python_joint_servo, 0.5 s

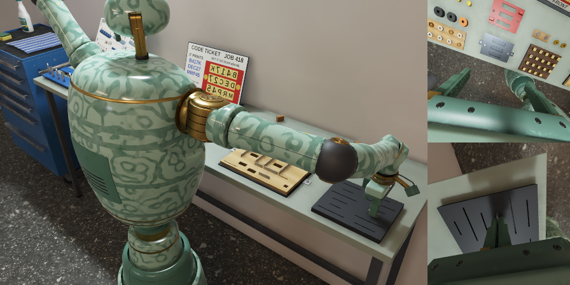R joints 83 86 -99 85 114 -81 -69, 375 -585 914, 0 0 -100, -100 -2 0, 2. L joints 16 134 -9 106 164 -100 45, 336 460 1234, 0 0 -100, 15 -99 0, 110. Torso joints 363. Base. Camera -529 -812 1692, 61 58 -54, 67 -74 -3
right.servo_j([1.451, 1.496, -1.722, 1.478, 1.997, -1.418, -1.207])
right.gripper.move(0.002)
left.servo_j([0.279, 2.340, -0.149, 1.853, 2.858, -1.739, 0.782])
left.gripper.move(0.110)
torso.move(0.363)
base.move(0.000, 0.000, 0.000)

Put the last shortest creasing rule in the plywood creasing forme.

right.servo_j([1.466, 1.508, -1.706, 1.496, 2.005, -1.457, -1.186])
right.gripper.move(0.000)
left.servo_j([0.280, 2.340, -0.149, 1.853, 2.858, -1.739, 0.782])
